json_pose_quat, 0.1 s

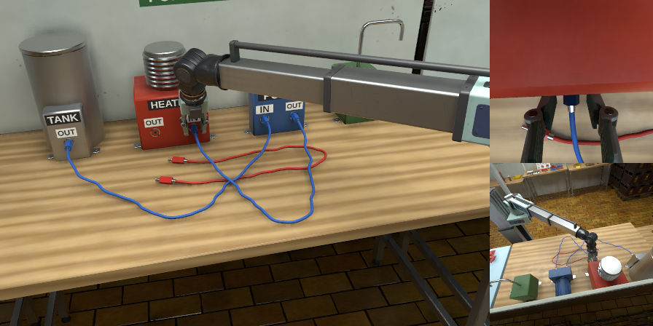R 721 -732 66, 0 -37 -93, -100 -1 0, 36. Base. Camera 804 460 684, -16 -83 -53, -98 20 -2
{"arm": {"position": [0.721, -0.732, 0.066], "rotation": [0.133, 0.696, -0.692, 0.136], "gripper": 0.036}, "base": [0.000, 0.000, 0.000]}

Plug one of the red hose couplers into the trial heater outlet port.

{"arm": {"position": [0.721, -0.730, 0.069], "rotation": [0.133, 0.697, -0.691, 0.136]}}
